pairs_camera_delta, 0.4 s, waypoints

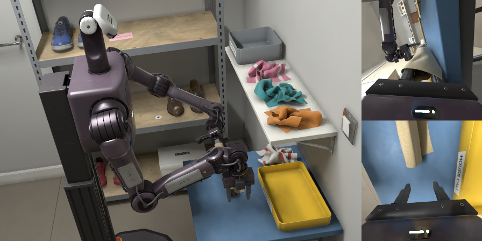R 215 284 1574, 10 82 57, 99 -13 2, 60. L 178 143 1810, 10 56 -82, 44 71 55, 41. Base. Camera 1207, -9 -82 -57

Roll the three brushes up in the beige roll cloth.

R: position x=-1 y=+0 z=-1 rotation rx=-0.2 ry=-0.6 rz=+0.4 | L: position x=-2 y=+0 z=+0 rotation rx=-1.9 ry=-8.7 rz=+12.8 grip=-5 | base forward=+0 left=-1 turn_left=+0.0
